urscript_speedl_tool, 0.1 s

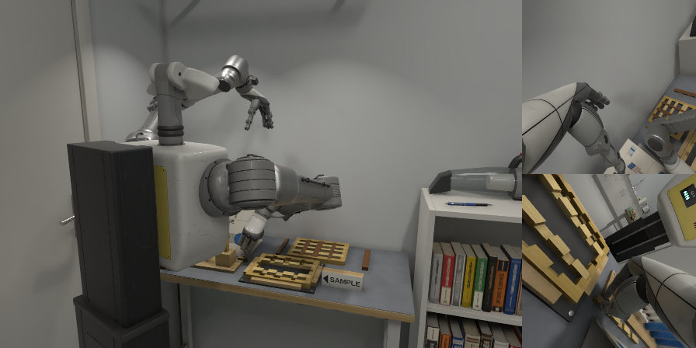R -57 567 1303, -37 92 11, -32 -2 -95, 0, tips 16 37 135, 18 61 136, 7 47 80, -11 43 71. L -6 101 1414, 0 100 0, -65 0 -76, 104, tips 9 10 133, 25 -112 135, 6 -113 135, -11 -113 131. Base. Camera 602, 0 20 98, 100 1 0

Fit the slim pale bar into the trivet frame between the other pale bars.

speedl(in_tool([0.006, -0.001, 0.017, 0.00, 0.00, 0.00]), a=5) # right
rq_move(254) # right
set_thumb([0.004, 0.020, 0.000]) # right
set_index([-0.002, -0.020, 0.000]) # right
set_middle([0.000, 0.000, 0.000]) # right
set_ring([0.000, 0.000, 0.000]) # right
speedl(in_tool([0.000, 0.000, 0.000, 0.00, 0.00, 0.00]), a=5) # left
rq_move(0) # left
set_thumb([0.000, 0.000, 0.000]) # left
set_index([0.000, 0.000, 0.000]) # left
set_middle([0.000, 0.000, 0.000]) # left
set_ring([0.000, 0.000, 0.000]) # left
set_base([0.000, 0.000, 0.00])
